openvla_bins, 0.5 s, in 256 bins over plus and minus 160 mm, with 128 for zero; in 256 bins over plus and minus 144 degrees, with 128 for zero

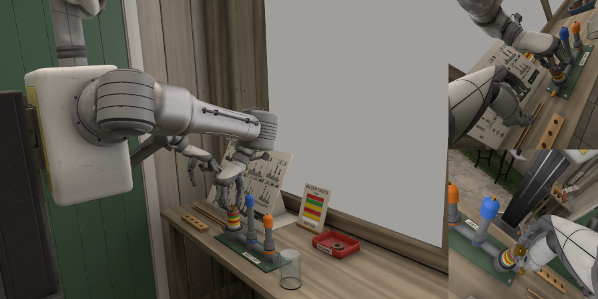R 28 190 1266, 8 97 21, -80 19 -57, 25, tips 15 29 134, 26 71 136, 7 71 136, -11 44 72. L -72 120 1370, 12 97 21, -99 13 -1, 59, tips 12 -13 134, 26 -88 135, 7 -88 136, -11 -44 71. Base. Camera 585, -7 -97 -21

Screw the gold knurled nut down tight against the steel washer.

128 128 128 132 181 139 16 129 139 125 128 122 126 128 123 126 128 128 125 128 128 128 128 128 128 146 128 128 128 128 128 128 128 128 128 128 128 128 128 128 128
